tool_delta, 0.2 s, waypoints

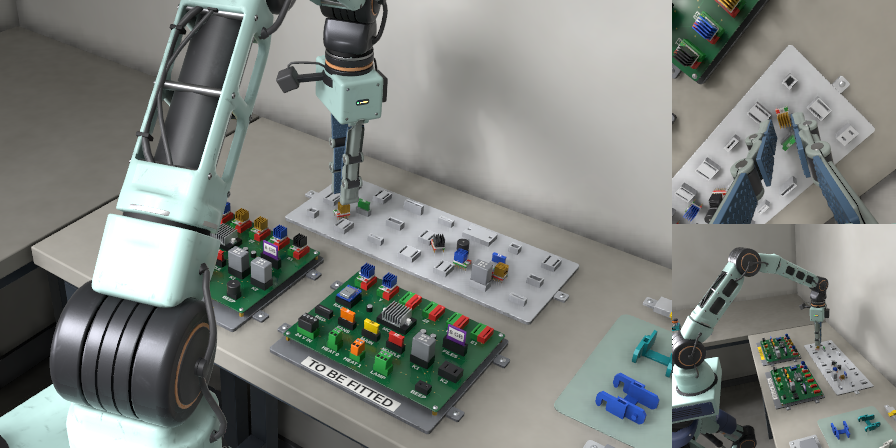R 30 694 1145, 0 100 0, -37 0 93, 21. Base. Camera 749, 1 55 83, 100 -3 0

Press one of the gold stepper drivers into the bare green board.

R500500500500500500501 B500500500
